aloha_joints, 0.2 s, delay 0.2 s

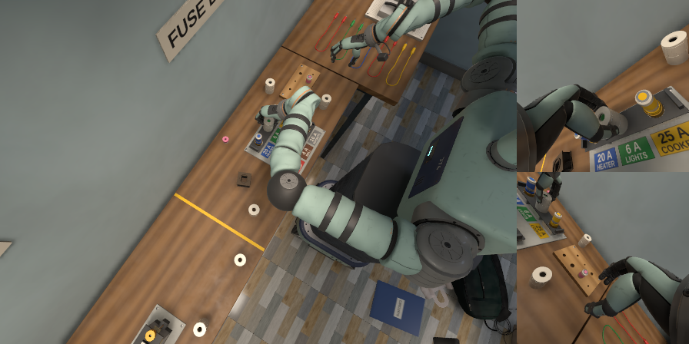R joints 43 96 -43 134 77 -63 73, 426 -299 151, 0 1 -100, 99 16 0, 47, tips 12 10 105, 18 69 106, 3 69 106. L joints 87 26 -84 87 77 -99 133, 546 -1 72, 0 0 -100, -96 -28 0, 28, tips 14 -18 105, 17 -58 106, 4 -58 106. Torso joints 249. Base. Camera 370 397 860, 14 -27 -95, -86 -51 2
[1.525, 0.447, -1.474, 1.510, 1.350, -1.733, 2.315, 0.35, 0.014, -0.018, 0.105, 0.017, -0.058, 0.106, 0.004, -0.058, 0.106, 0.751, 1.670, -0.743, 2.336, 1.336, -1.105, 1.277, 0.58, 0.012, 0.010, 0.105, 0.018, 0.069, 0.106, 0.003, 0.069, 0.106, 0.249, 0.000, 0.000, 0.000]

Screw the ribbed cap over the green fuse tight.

[1.440, 0.660, -1.434, 1.600, 1.222, -1.001, 1.127, 0.17, 0.015, -0.042, 0.097, 0.017, -0.040, 0.100, 0.004, -0.048, 0.102, 0.747, 1.665, -0.746, 2.334, 1.329, -1.104, 1.278, 0.58, 0.012, 0.010, 0.105, 0.018, 0.069, 0.106, 0.003, 0.069, 0.106, 0.251, 0.000, 0.000, 0.000]
